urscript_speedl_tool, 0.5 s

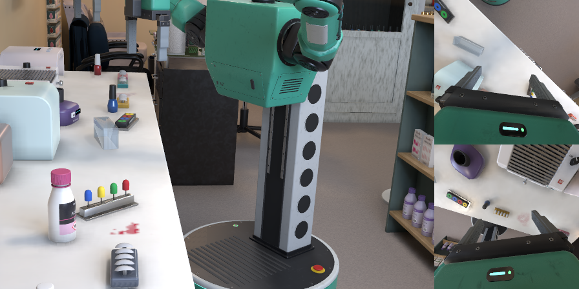R -390 158 1855, 0 100 0, -63 0 77, 110. L -147 183 1315, 0 100 0, 64 0 -77, 110. Base. Camera 1218, 1 28 96, 100 -5 0

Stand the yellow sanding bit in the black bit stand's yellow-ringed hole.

speedl(in_tool([0.000, 0.000, 0.000, 0.00, 0.00, 0.00]), a=5) # right
rq_move(0) # right
speedl(in_tool([0.000, 0.000, 0.000, 0.00, 0.00, 0.00]), a=5) # left
rq_move(0) # left
set_base([0.143, 0.109, -0.191])
